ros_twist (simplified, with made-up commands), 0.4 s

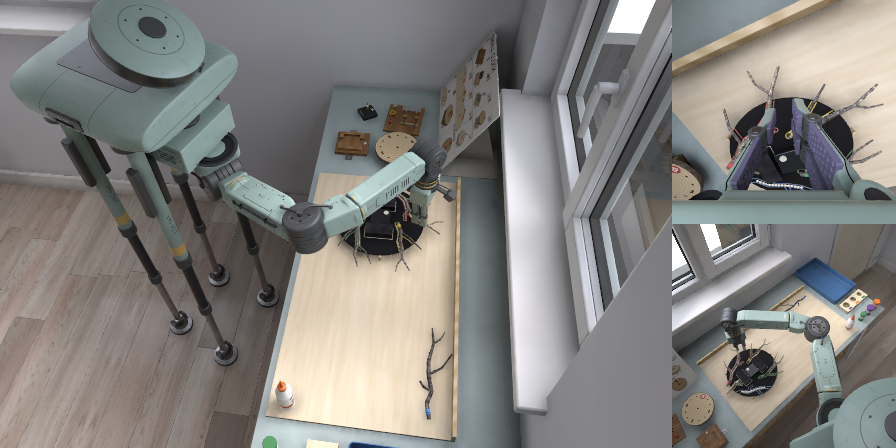R 733 228 94, 0 1 -100, 2 -100 -1, 20. Base. Camera 1064 -716 1338, -34 51 -79, 87 50 -5

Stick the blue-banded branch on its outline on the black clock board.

twist: {linear: {x: 0.130, y: -0.232, z: 0.003}, angular: {x: -0.02, y: 0.00, z: 1.22}}
gripper: {position: 0.020}
cmd_vel: {linear: {x: 0.000, y: 0.000}, angular: {z: 0.000}}
